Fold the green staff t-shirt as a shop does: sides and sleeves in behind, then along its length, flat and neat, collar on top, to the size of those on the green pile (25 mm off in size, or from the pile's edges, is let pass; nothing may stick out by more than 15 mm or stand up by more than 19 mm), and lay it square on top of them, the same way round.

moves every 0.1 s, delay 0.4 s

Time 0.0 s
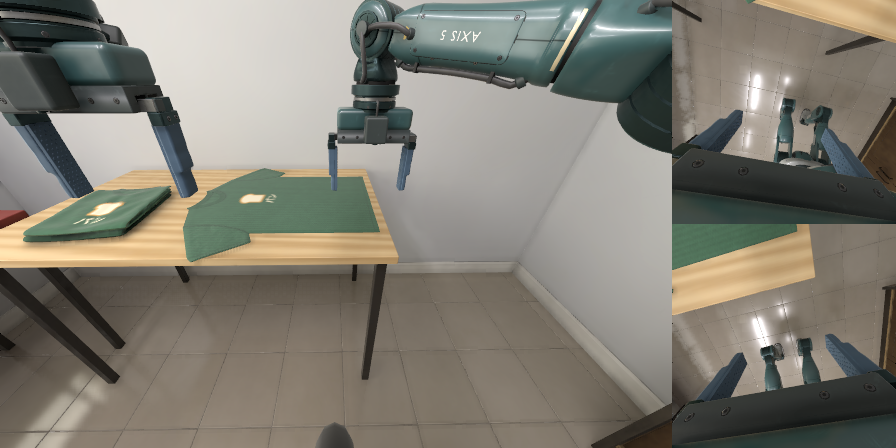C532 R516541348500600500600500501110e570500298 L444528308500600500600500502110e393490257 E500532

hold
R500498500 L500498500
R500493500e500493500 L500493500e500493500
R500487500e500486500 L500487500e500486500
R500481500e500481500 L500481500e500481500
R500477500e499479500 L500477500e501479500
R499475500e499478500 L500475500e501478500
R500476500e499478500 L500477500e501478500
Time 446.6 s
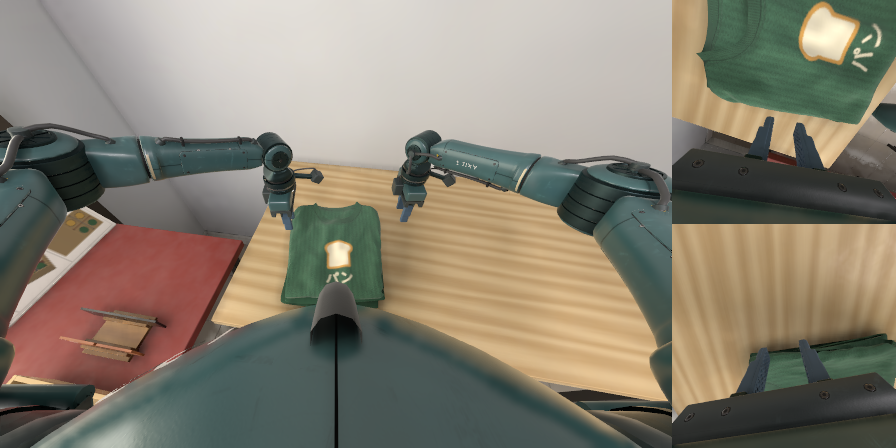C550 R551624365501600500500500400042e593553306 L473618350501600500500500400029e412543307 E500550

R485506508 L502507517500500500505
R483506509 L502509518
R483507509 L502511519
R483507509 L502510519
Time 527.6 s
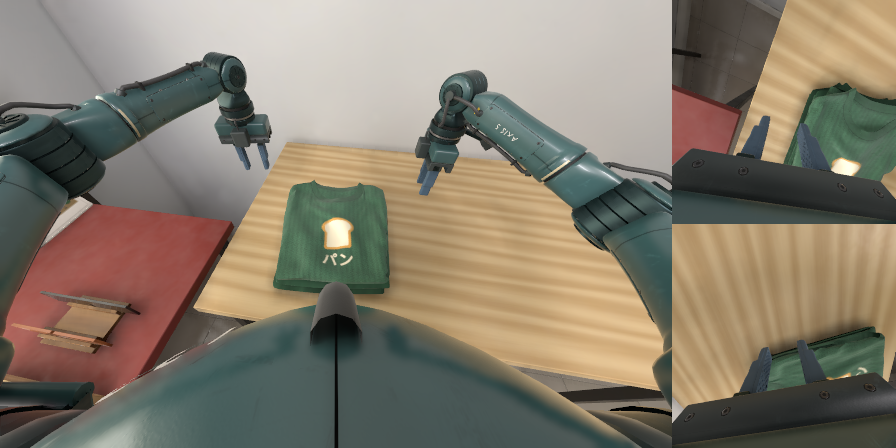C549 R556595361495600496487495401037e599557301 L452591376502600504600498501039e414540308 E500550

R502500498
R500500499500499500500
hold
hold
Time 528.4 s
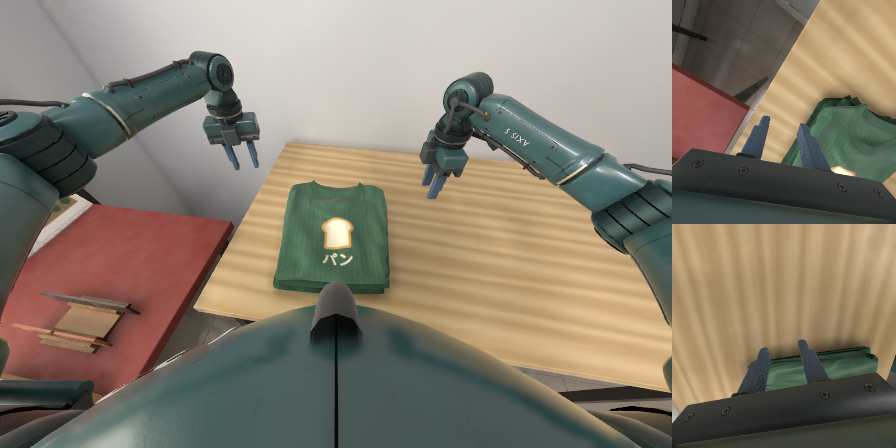C550 R559594358501600500500500400040e603555299 L445591377501600501598499517039e412539308 E500550

L500499501
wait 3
R496500501
R491499502
R487498503
R485498504500500500503
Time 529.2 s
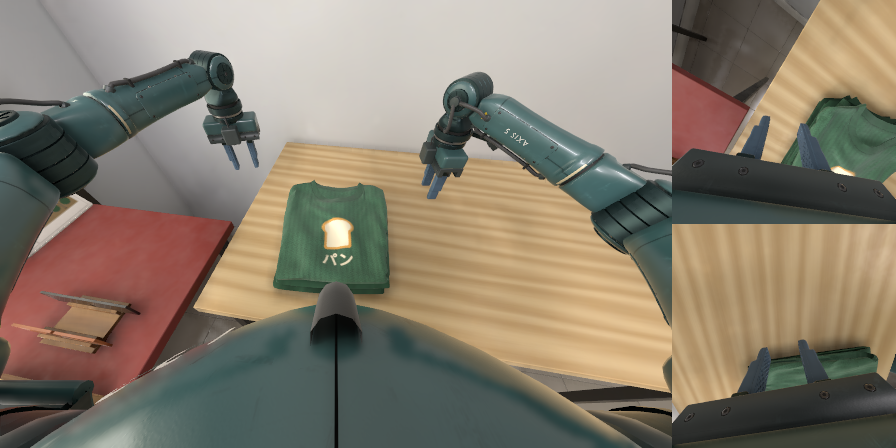C550 R559594358501600500500500400040e603555299 L445591377501600501598499517039e412539308 E500550

R482498504
R479497505
R477497505
R475497505
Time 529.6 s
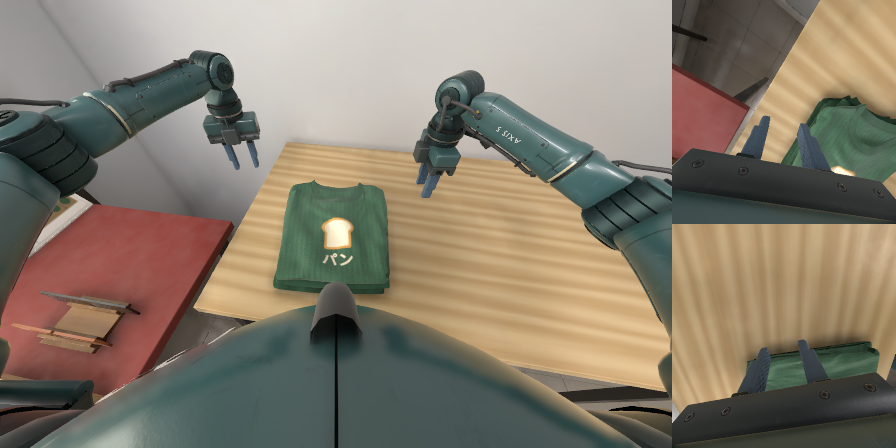C550 R555594359501600500500500400040e601555301 L445591377501600501598499517039e412539308 E500550

R474497506e481495510
R473497506500500500503e480493510
R472497506
R471497506
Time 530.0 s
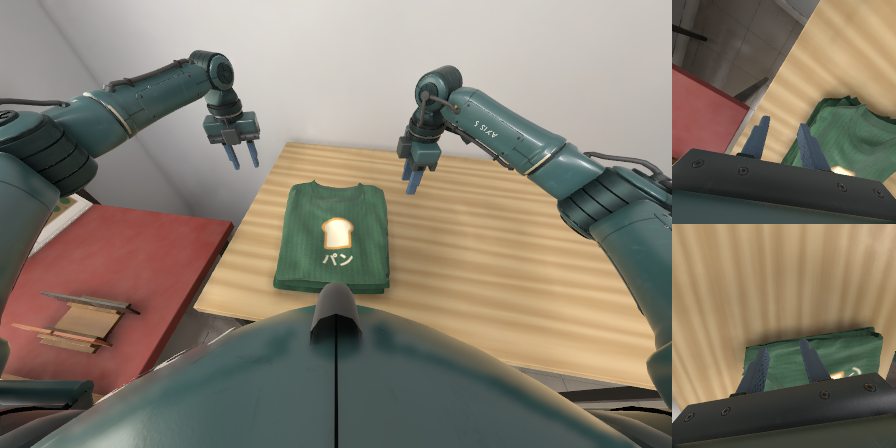C550 R547593361501600499500499400043e594555305 L445591377501600501598499517039e412539308 E500550

R472496507
R472496506
R474497506
R475497506501500500503
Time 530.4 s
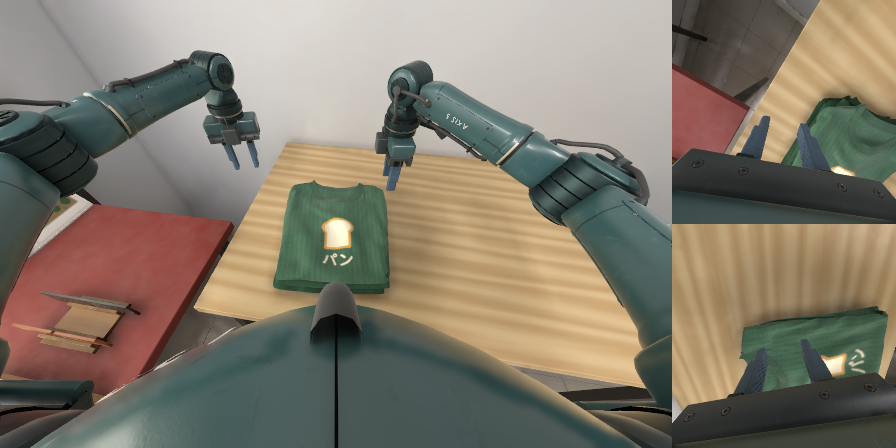C550 R533592364501600499500499400046e584552310 L445591377501600501598499517039e412539308 E500550

R477498505
R479498505
R481497504
R483498504
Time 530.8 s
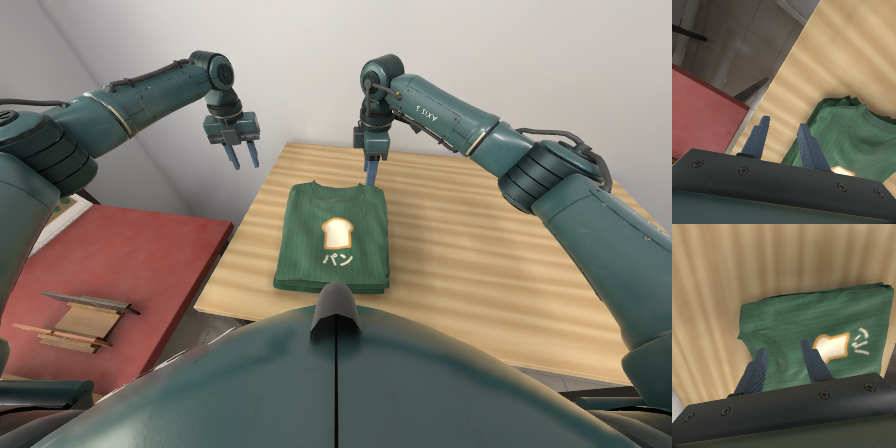C550 R521590366501600499500499400046e573550313 L445591377501600501598499517039e412539308 E500550

R486499503
R489499502
R494499501
hold
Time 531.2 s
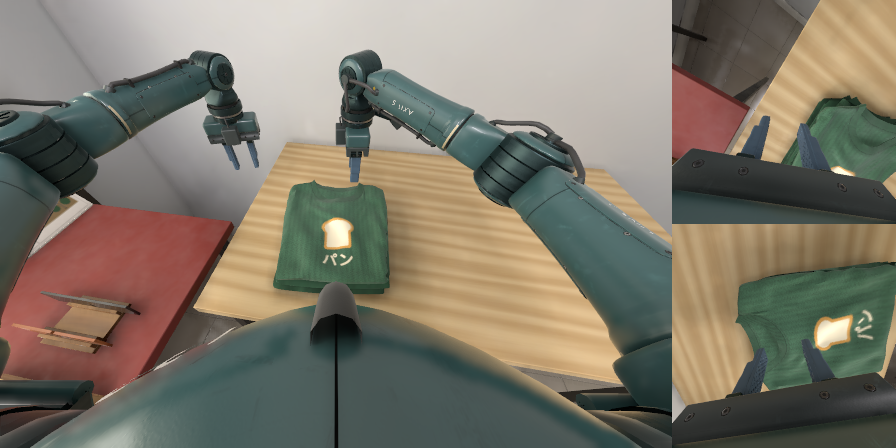C550 R512589368501600500500500400049e563548315 L445591377501600501598499517039e412539308 E500550

hold
R503500500 L502499500500502500503
R506501499 L504499499500505500504
R508501498 L506499498500508501500
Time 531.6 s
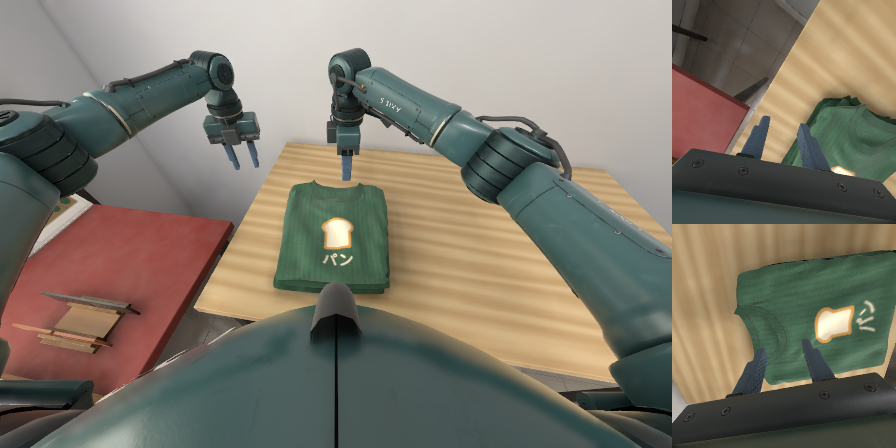C550 R508589369501600500500500400049e558546315 L445591377501600501598499517039e412539308 E500550

R510501498 L506500497500509501500
R511501498 L507499497500510500500
R511501497 L507499497500512500505
R513502497 L509499497500513500500
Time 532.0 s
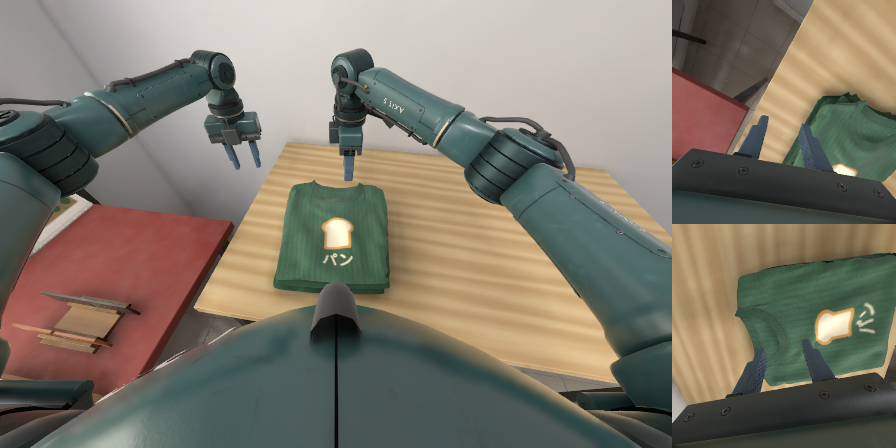C550 R510589369501600500500500400049e560547315 L446591377501600501599499512043e413539308 E500550

R514502497 L510499497500513500503
R515502497 L510499496499515500500
R516502496500500500497 L511499496499516500504
R517502496 L511499496500517500500
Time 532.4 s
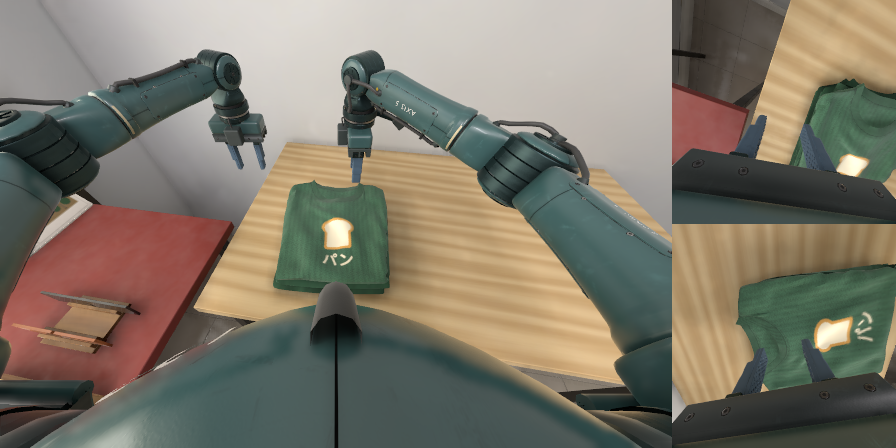C550 R515589368501600500500500400049e565548314 L449590375500600501600500495048e413539308 E500550

R518502496 L511499495500517500504
R519502496 L512499495500518499500
R519502496 L513499495500518499503e502497502
R519502496 L513499495500519500500e503496501
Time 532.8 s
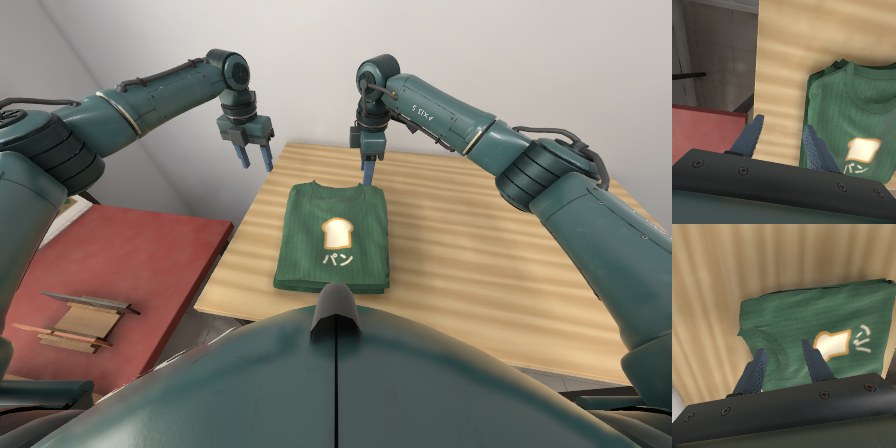C550 R521590366501600500500500400048e572549313 L453590374500600500597500475055e414539308 E500550

R520502495 L513498495500519500504e504498502
R520502495 L513498495500519500500e504500502
R519503496499500500497 L513498495500519500504e505499502
R519503496e514506493 L513499495500519500500e504498502
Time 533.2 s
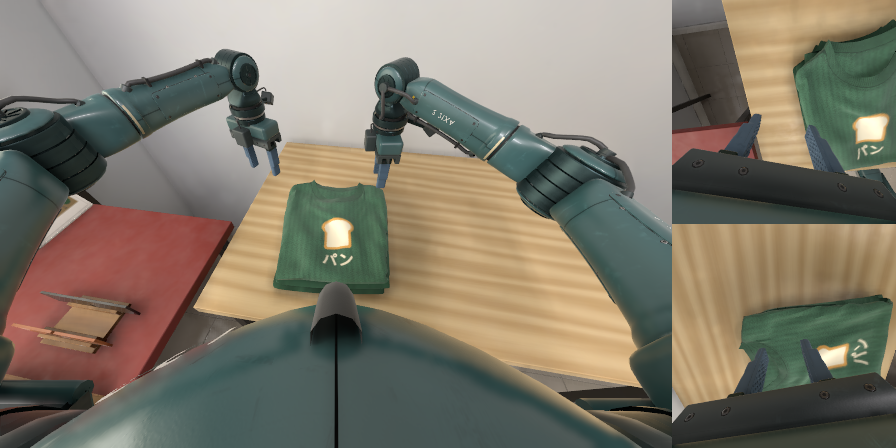C550 R530591364501600500500500400046e580551311 L459589371501600500585500447062e415538309 E500550

R519502496 L513499496500518500504
R519502496 L513498496500518500500
R518502496 L512498495500518500503
R517502496 L511499495500517500500
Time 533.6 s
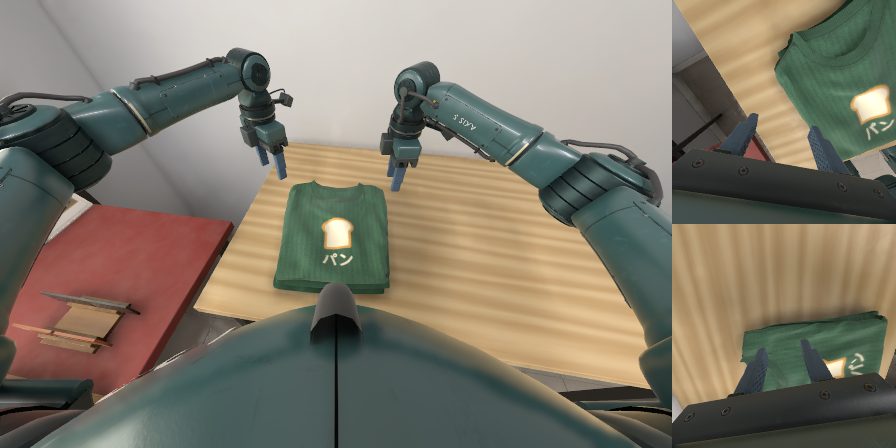C549 R538592363500600500500500400046e587552309 L464589369500600500568500427070e417538309 E500550

R516502497 L511499496500516500500
R515502497 L510499496500515500500
R515502497500500500497 L510499496500514500505
R514501497500500500497 L509499497500513499500
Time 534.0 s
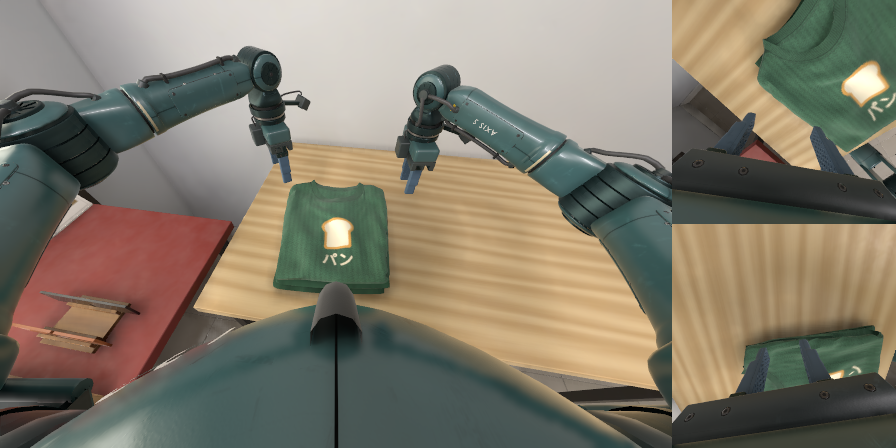C550 R547593361500600499500499400043e594553305 L470588367500600500542500409077e419537310 E500550

R512501497 L508499497500511499500
R510501497 L507500497500510500500
R509501498 L506500498500509500503
R508501498 L505499498500508500500
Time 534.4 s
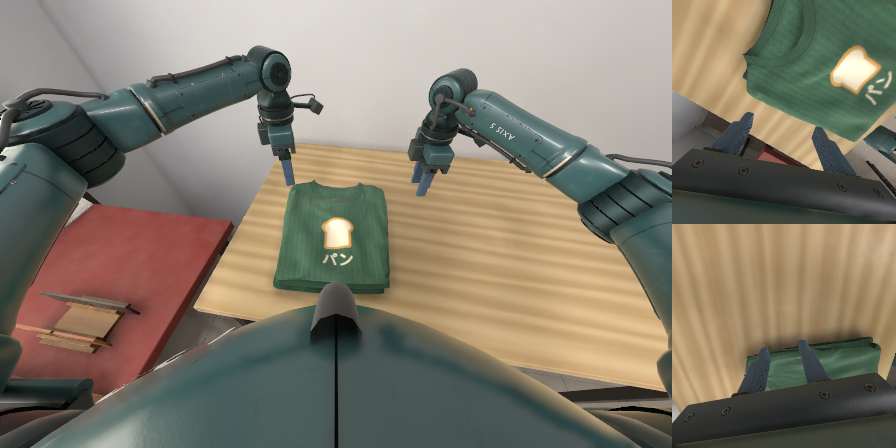C550 R554594359500600500500500400040e599554302 L475587365500600501520501402082e421537311 E500550

R506501499 L504499498500506500500
R504501499 L503500499500504500500
L501500500
R500500500
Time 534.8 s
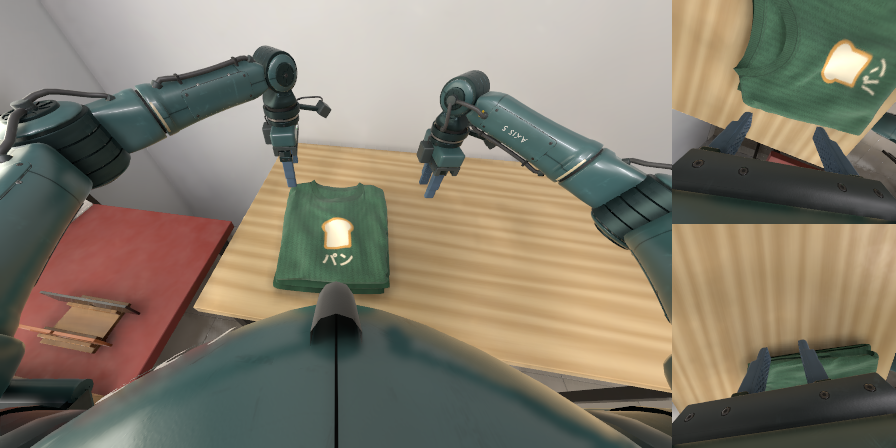C550 R558594358500600500500500400040e602554300 L478587364501600500505500400085e422537311 E500550

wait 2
L500503501
L500507501
L500511501e500502500
L500513501
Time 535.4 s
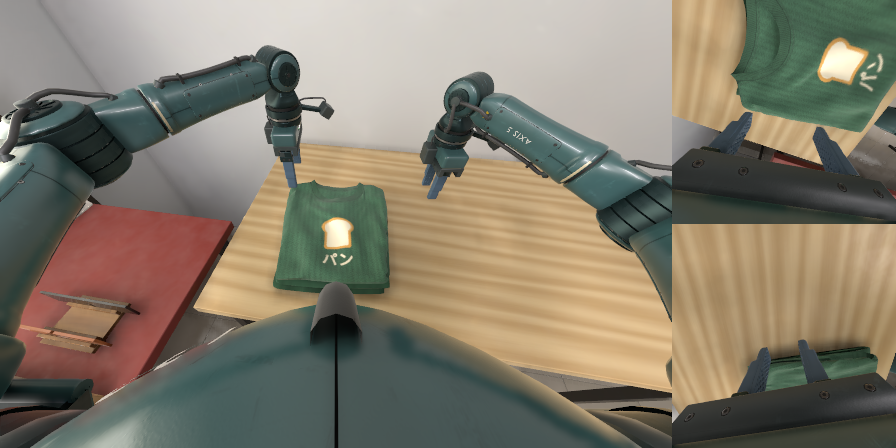C550 R560594358500600499500499400040e604554299 L479587363500600500500500400085e423537311 E500550

L499515501
L499517502
L499518502
L500519502
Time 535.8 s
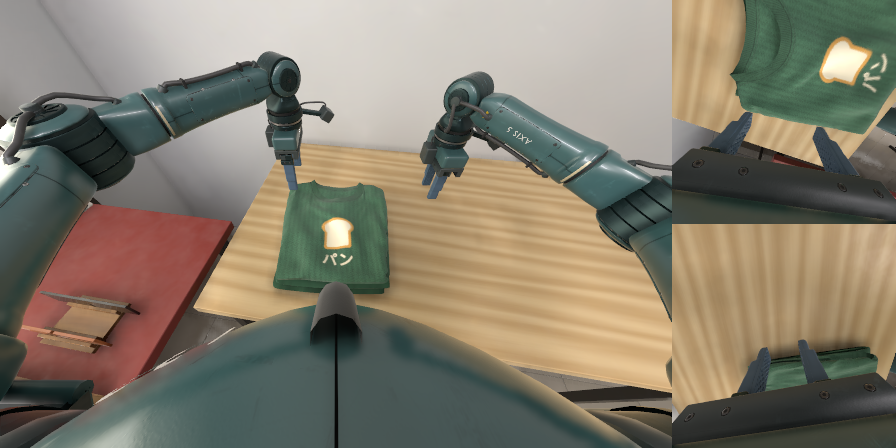C550 R560594358500600499500499400040e604554299 L479590364501600500500500400085e423538311 E500550

L500521501
L499521501
L499520502
L499520502
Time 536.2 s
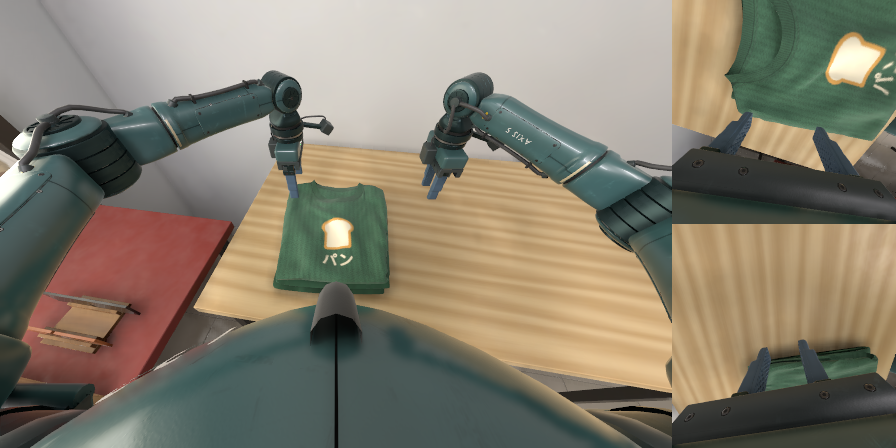C550 R560595358500600499500499400040e604554299 L479597364501600500500500400085e423542311 E500550

L500519502500500501500
L499517502
L499515501
L499513501e502504500
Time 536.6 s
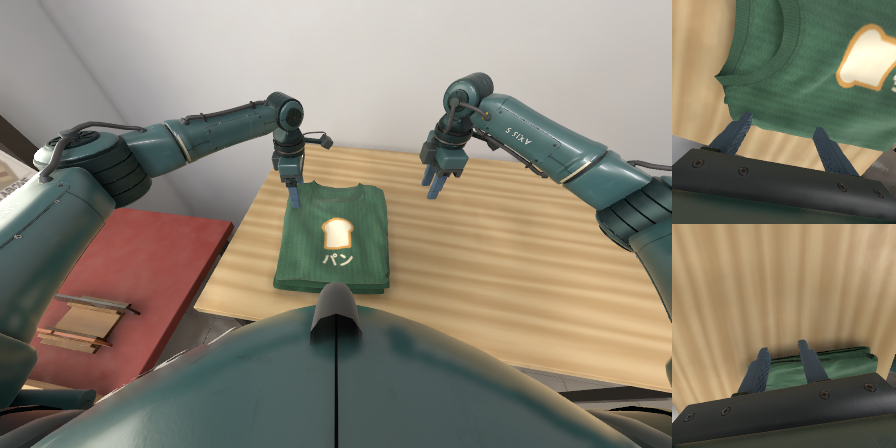C550 R560595358500600499500499400040e604554299 L478606365501600500500500400085e424547311 E500550

L500510501e502502500
L500508501e501501500
Le501502500
L500501500
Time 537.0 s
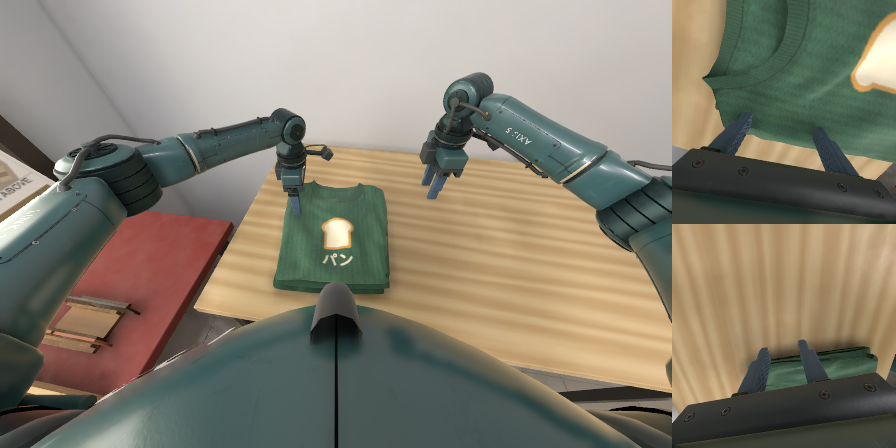C550 R560595358500600499500499400040e603554299 L478613366500600500500500400085e426551311 E500550

hold
hold
L501500500
L502500500
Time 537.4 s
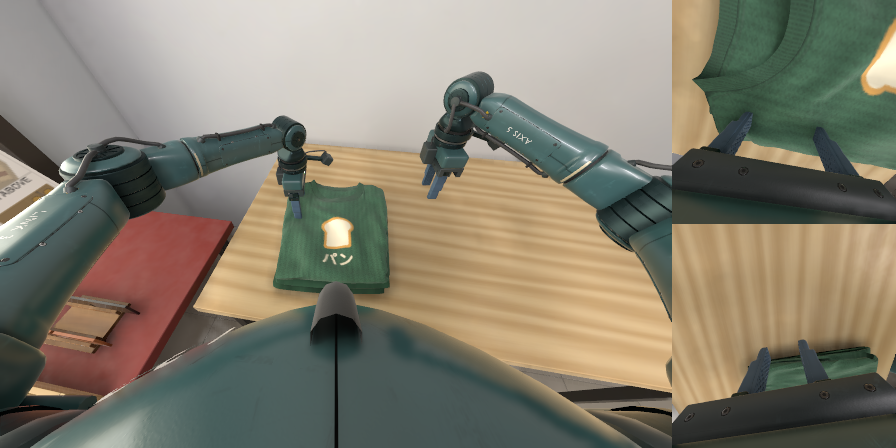C550 R560594358500600499500499400040e604554299 L478617366500600500500500400085e427551311 E500550

L502500500
L503500500
L504500500
L504500500
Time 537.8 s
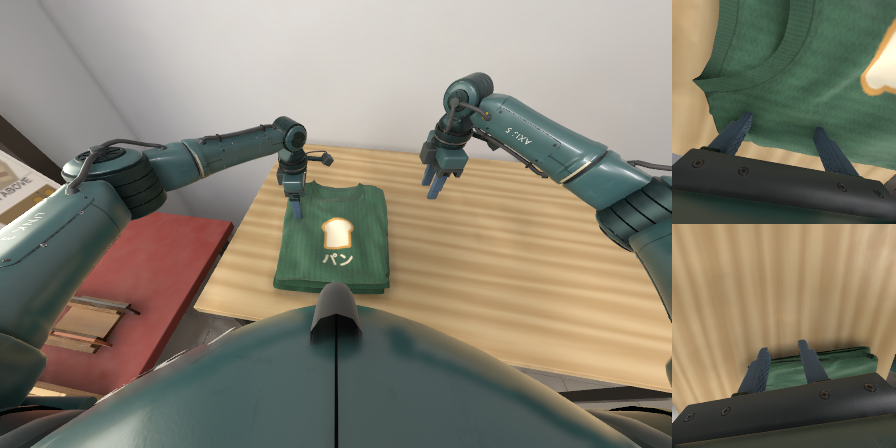C550 R560595358500600499500499400040e604554299 L479617366500600500500500400085e427552311 E500550

L503500500
L503500499
hold
L502500500
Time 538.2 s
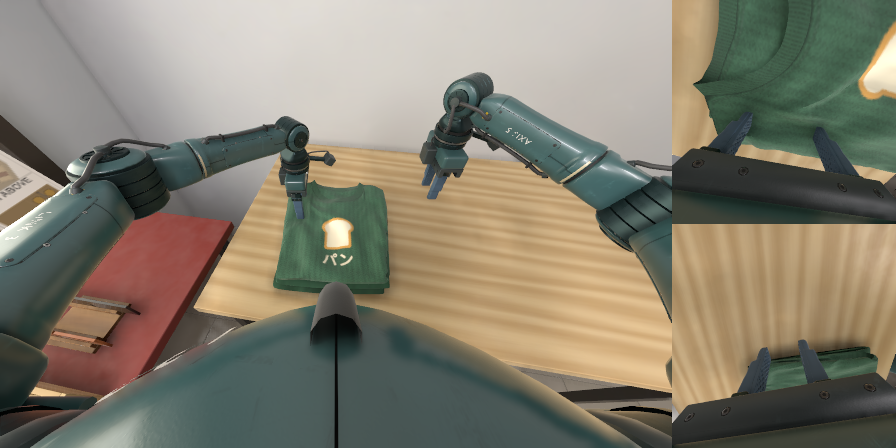C550 R560595358500600499500499400040e604554299 L480617366500600500500500400085e428552312 E500550

hold
hold
hold
L500499500
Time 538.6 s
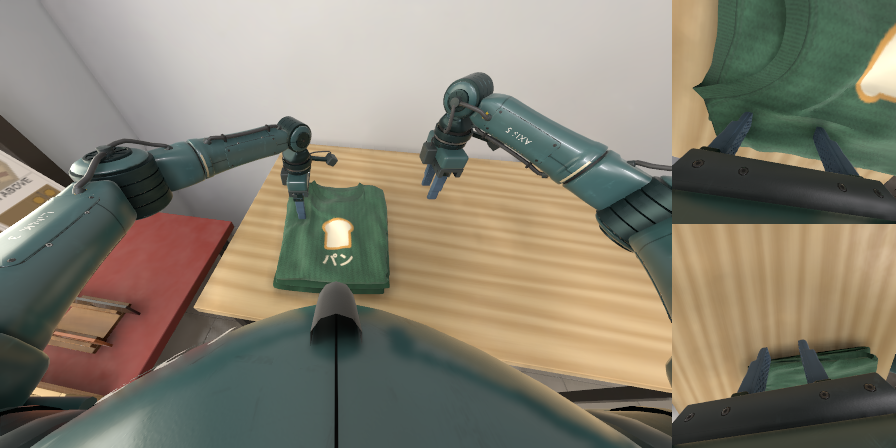C550 R560595358500600499500499400040e604554299 L481617366500600500500500400085e429552312 E500550

L500497500
L500495500
L500494500
L500492501
L500490501
L500488500
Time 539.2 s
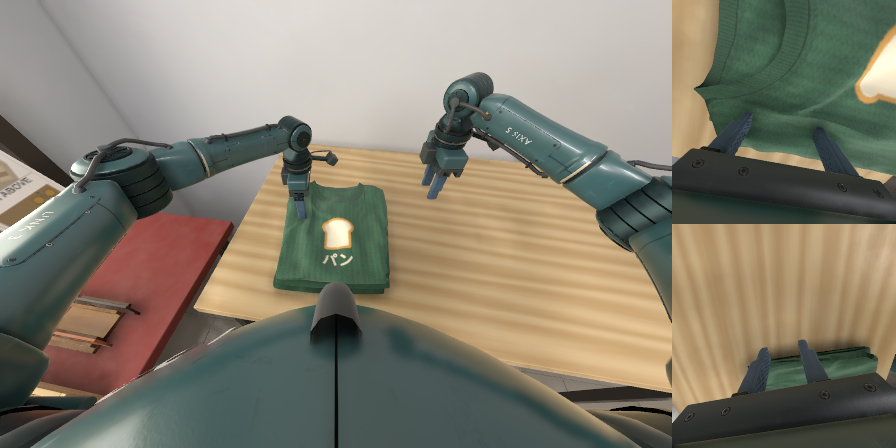C550 R560595358500600499500499400040e604554299 L481617366500600500500500400085e429552312 E500550

L500487500500500500497
L501486500
L501484500500500500497
L502482499
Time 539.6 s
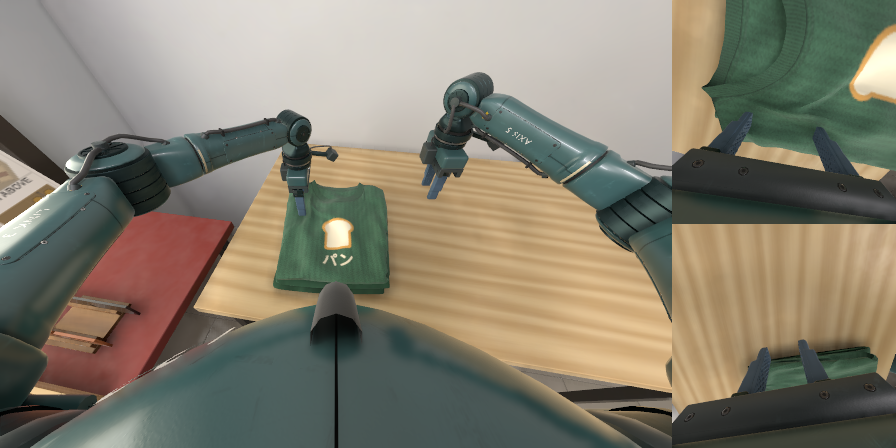C550 R560595358500600499500499400040e604554299 L481614366500600500500500400085e428550312 E500550

L503481498500500500497
L504480498e499488500
L505479498500500499497e501486502
L505480497
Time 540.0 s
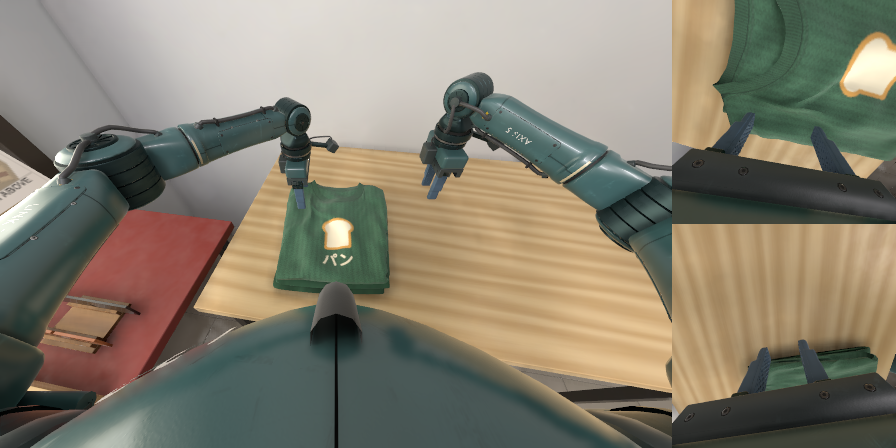C550 R560595358500600499500499400040e604554299 L481607366500600500500500400079e428547312 E500550

L505480497
L504482498
L504484498500500500497
L504487498
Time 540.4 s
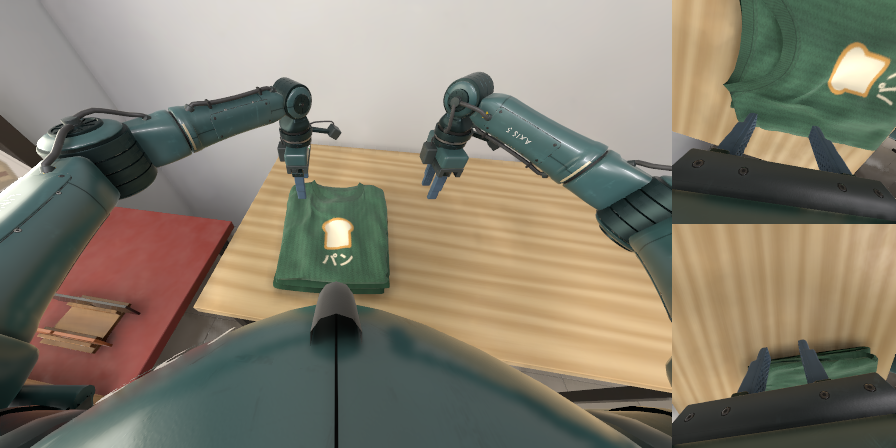C550 R560594358500600499500499400040e604554299 L483598365500600500500500400073e427542313 E500550

L503489498
L501494499
hold
hold
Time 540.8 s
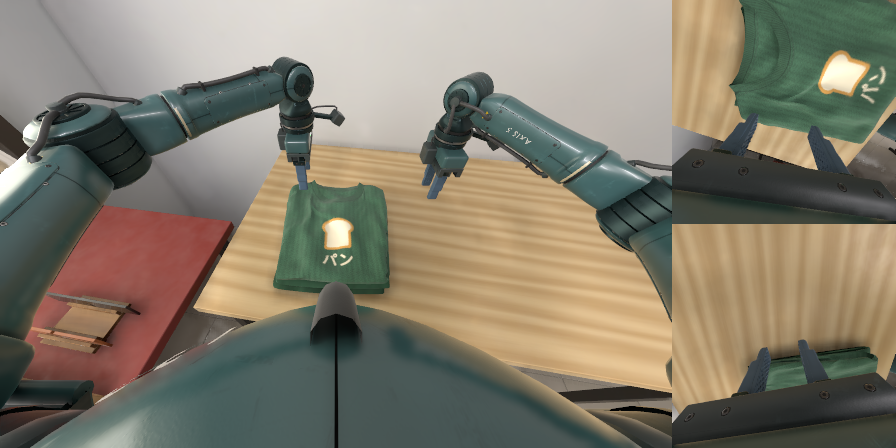C550 R560594358500600499500499400040e603554299 L485590364500600501500501400070e428538313 E500550

hold
L497505502500500500497
L494509504500500500494
L491513506
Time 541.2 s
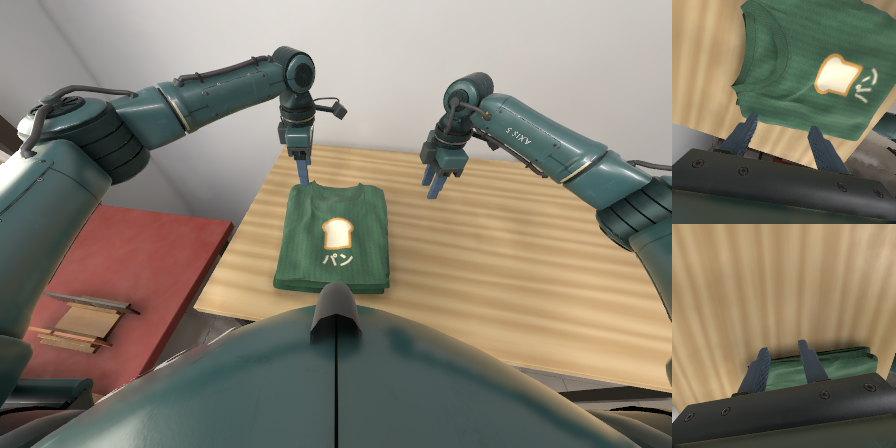C550 R560594358500600499500499400040e604554299 L485587364501600501500501400070e428537313 E500550

L490515507500500500495
L489517508
L488519509500500500494
L488519509
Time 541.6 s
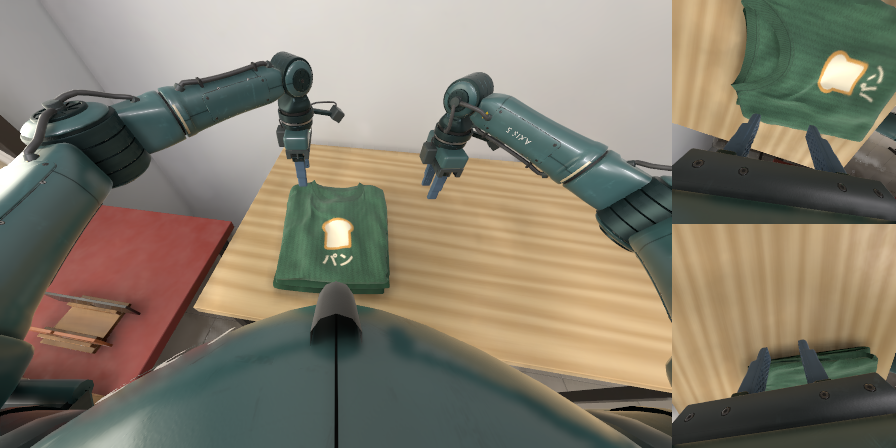C550 R560594358500600499500499400040e604554299 L484590365501600501500501400064e428538313 E500550

L489520508500500500494
L490521507
L492520506501500501495
L495519504
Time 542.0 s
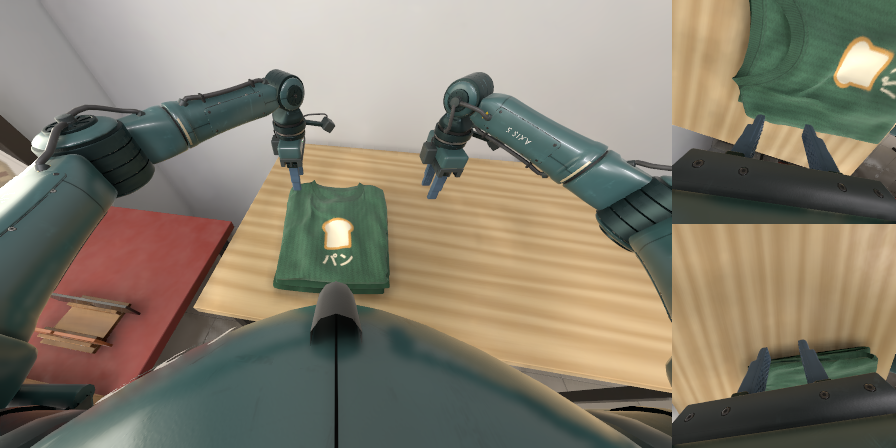C550 R560594358500600499500499400040e604554299 L479597368501600500500500400053e427542313 E500550

L497518502500500500500e502505500
L499517500
L500514500
L500513500
